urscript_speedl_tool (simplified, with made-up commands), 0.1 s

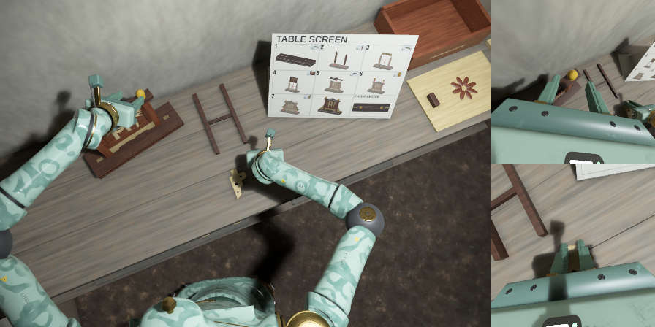R 49 1194 366, -4 87 49, 100 0 9, 19. L -309 908 424, 17 71 68, 97 1 -26, 50. Base. Camera 1212, 0 96 26, 100 0 0

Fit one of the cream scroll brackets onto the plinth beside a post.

right: speedl(in_tool([0.049, 0.002, -0.073, 0.00, 0.00, 0.00]), a=5)
right: rq_move(255)
left: speedl(in_tool([-0.045, 0.060, -0.008, -0.15, -0.13, -0.15]), a=5)
left: rq_move(154)
set_base([0.000, 0.000, 0.00])
